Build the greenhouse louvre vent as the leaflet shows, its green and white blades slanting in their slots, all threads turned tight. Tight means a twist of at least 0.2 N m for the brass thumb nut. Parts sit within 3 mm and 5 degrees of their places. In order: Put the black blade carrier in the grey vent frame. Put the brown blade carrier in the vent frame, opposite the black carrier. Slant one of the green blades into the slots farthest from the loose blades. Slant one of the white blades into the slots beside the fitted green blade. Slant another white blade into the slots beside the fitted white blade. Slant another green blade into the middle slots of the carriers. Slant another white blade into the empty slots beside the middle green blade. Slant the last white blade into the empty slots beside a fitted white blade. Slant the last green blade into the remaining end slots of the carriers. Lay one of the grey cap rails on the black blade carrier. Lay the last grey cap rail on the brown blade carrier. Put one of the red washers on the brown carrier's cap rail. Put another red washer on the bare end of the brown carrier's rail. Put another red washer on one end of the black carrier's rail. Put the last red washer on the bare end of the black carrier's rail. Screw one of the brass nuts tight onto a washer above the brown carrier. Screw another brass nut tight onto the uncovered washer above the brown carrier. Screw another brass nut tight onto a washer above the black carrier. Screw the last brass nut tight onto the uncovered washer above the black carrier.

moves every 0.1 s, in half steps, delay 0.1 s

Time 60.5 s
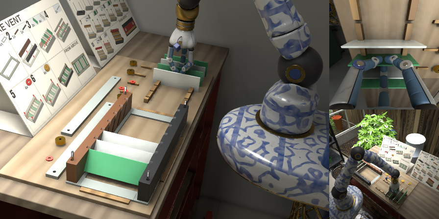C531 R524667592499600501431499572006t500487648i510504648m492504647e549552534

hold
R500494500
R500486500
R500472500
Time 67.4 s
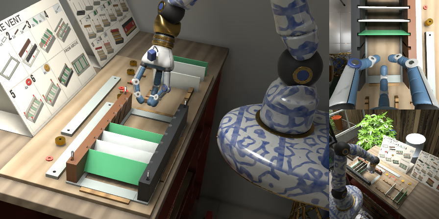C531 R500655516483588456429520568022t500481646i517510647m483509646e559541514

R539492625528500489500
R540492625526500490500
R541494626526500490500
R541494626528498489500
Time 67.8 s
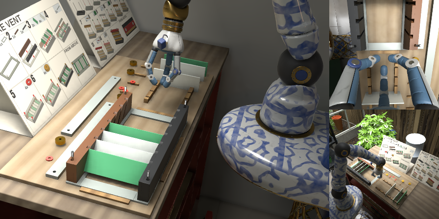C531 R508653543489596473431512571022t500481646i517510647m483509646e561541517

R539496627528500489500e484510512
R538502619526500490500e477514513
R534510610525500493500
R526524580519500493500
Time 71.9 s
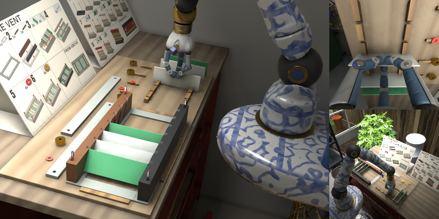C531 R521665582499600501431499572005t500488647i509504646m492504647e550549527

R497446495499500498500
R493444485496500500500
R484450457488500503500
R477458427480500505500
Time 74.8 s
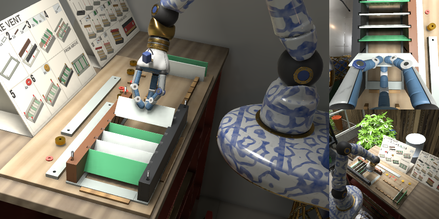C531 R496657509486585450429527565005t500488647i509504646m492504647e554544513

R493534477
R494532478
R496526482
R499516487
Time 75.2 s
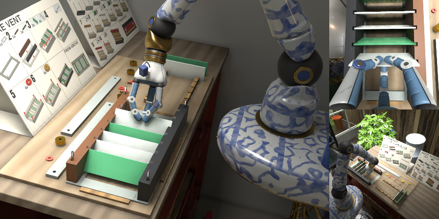C531 R495664504487585450429527565005t500488647i509504646m492504647e550546513

R498510492
R500506496
hold
hold
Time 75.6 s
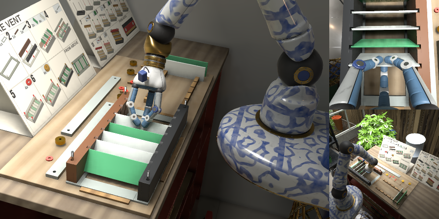C531 R495666502486585450429527565005t500488647i509504646m492505647e548547512

hold
Rt500490500i506504500m494504500
Rt500492498
Rt500492498i506504500m494504500
Rt500495499i506504499m492504500
Rt500499501i504503500m496502500
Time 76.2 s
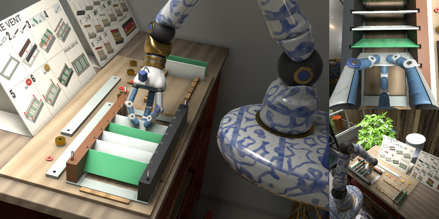C531 R495666502486585450429527565018t500481645i514507646m487508647e548547512

Rt500501502i502502501
hold
Rt500502501i499500501
Rt500501500
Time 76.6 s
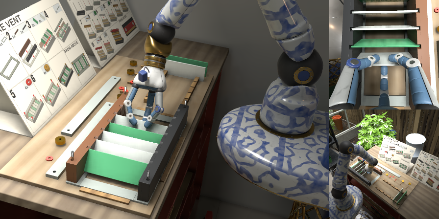C531 R495666502486585450429527565024t500480647i518510647m483510647e548547513

hold
hold
R501488506
R505476515
R511462533502500499500
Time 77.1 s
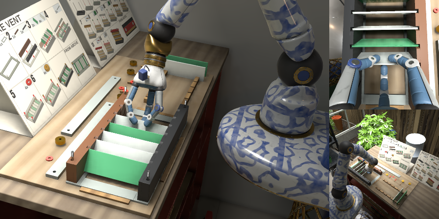C531 R495664503486585450429527565023t500481647i517510647m483510647e548547513

R515456551504500498500
R523462578510500498500
R532472602514500496500
R536482616517498494500
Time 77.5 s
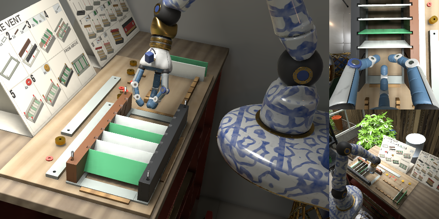C531 R499656516487588454430524567023t500481647i517510647m483510647e555543514

R539488621519498493500
R540492623522500494500
R540494625523500493500e496504515
R538496624523500493500
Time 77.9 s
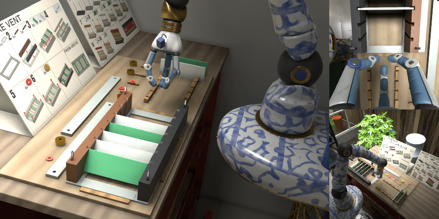C531 R508654542490594466430518569023t500481647i517510647m483510647e558543519

R538496624522500494500
R540494625522500494500
R540494625523500493500
R537496622523500493500
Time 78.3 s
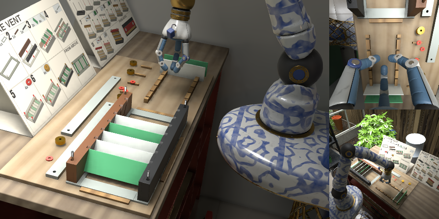C531 R516653568494598480431510571023t500481647i517510647m483510647e556544523

R538498624522500494500
R537504617522498494500
R535512607519498493500
R523526578515500495500
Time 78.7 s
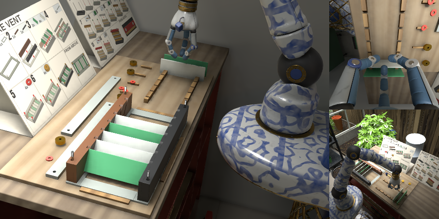C531 R524653594498600495431502572023t500481647i517510647m483510647e553548531

R513536547510500498500
R505536520506500499500
R503528507e485514505
R501520502
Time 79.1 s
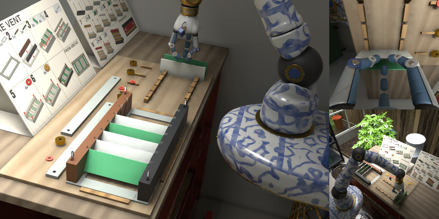C531 R527659603500600500431500572023t500481647i517510647m483510647e549553537

R499514498
R500508500
hold
hold
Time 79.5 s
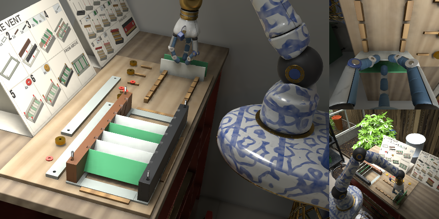C531 R527662603500600501431499572023t500481647i517510647m483510647e548554537

hold
R501510497
R500518496
R499522498
R498520501
R501516502
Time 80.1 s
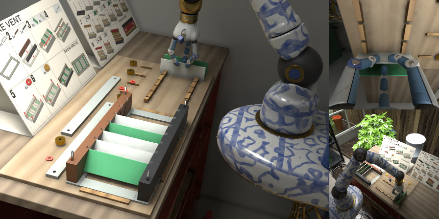C531 R527665602500600501431499572023t500481647i517510647m483510647e547555538

R501510502
hold
hold
hold
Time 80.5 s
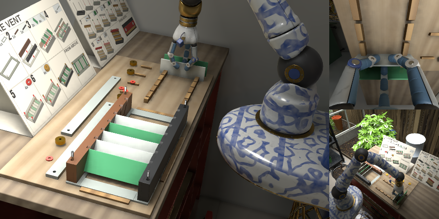C531 R527667603500600501431499572023t500481647i517510647m483510647e546556539

Rt500507500i493496500m508495500
hold
Rt500506500i493496500m508495499
Rm507496498
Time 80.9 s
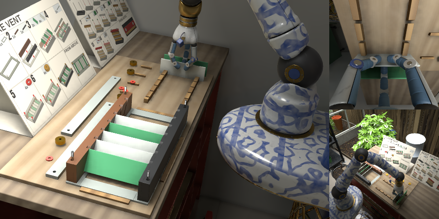C531 R527667603500600501431499572013t500486647i513507647m488507648e546556539

Rt500502500i496498499m508496497
Rt500503499i495497498m511494494
Rt500504499i493497497m514492492
Rt500504498i491497495m514492491
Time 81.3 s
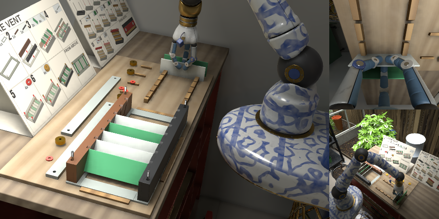C531 R527667603500600501431499572007t500487647i511505648m491505647e546556539

Rt500505497i489498494
Rt500506497i488499494m514493491
hold
hold
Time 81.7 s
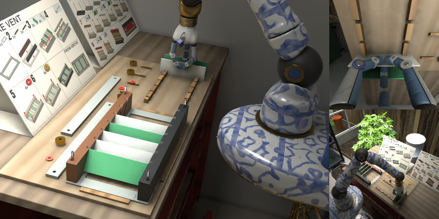C531 R527667603500600501431499572005t500488647i509504647m492504647e546556539

R500494500
R500486500
R500470500
R499458498
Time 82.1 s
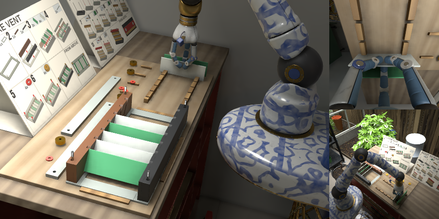C531 R527666603500600501431499572005t500488647i509504647m492504647e546556539

R497448495498500501500
R496444486496500500500
R488450459490500502500
R477460431485500505500
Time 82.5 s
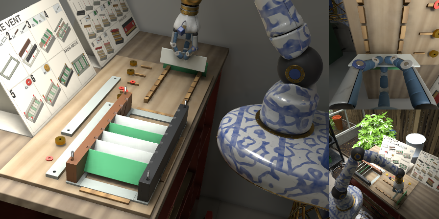C531 R526656601499600500431500572005t500488647i509504647m492504647e550552535

R469472404478500506500
R465480391475500507500
R462486385472500506500
R463488383472500506500
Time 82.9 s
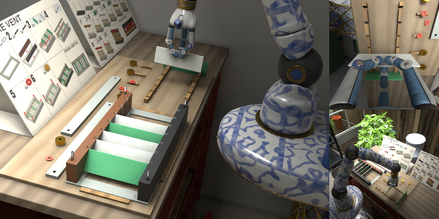C531 R520649583495599487431506572005t500488647i509504647m492504647e555546528

R460488380472502506500
R460488382473502508500
R461490383471500509500e507492477
R463492383471500509500
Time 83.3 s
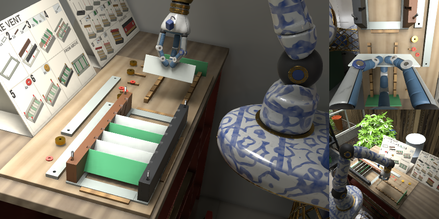C531 R512647558490594469431516570005t500488647i509504647m492504647e559543523

R462498385473500508500
R465504391477500507500
R470518408480500505500
R479528431486500504500
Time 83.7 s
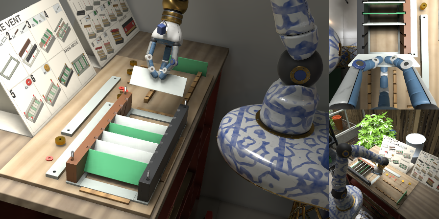C531 R504646533485587452429524566005t500488647i509504647m492504647e560542519

R487528458
R493522477
R499518487
R498512492
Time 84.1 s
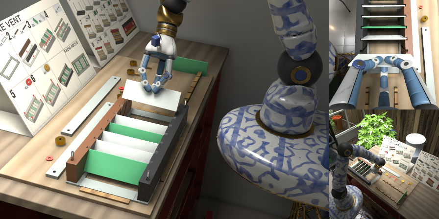C531 R501651523484584448429527565005t500488647i509504647m492504647e557543518

R498506496
hold
hold
hold
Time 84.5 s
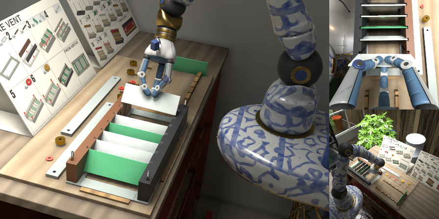C531 R500653522484583447429527565005t500488647i509504647m492504647e556544518

R499502498497498499500
R498504496496496497500
R497510495
R498514490
R495520485
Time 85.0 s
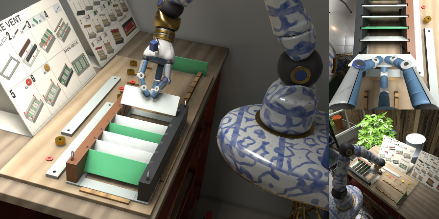C531 R500654521486583446428529563005t500488647i509504647m492504647e554545519

R493526481
R494532478
R495534476
R496530478
